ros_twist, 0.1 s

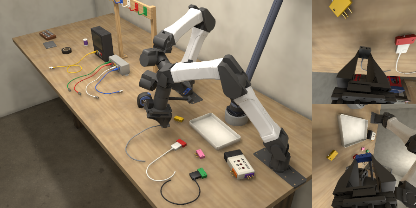R 176 -128 150, -2 86 -52, -26 50 83, 39. L 311 -91 48, 20 -14 -97, 29 95 -7, 27. Camera 858 848 888, -39 -73 -56, -87 50 -4

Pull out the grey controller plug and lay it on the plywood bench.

right_twist: {linear: {x: -0.015, y: -0.034, z: -0.003}, angular: {x: -0.26, y: -0.13, z: 0.12}}
right_gripper: {position: 0.029}
left_twist: {linear: {x: -0.027, y: 0.011, z: -0.083}, angular: {x: 0.34, y: -0.08, z: -0.12}}
left_gripper: {position: 0.017}
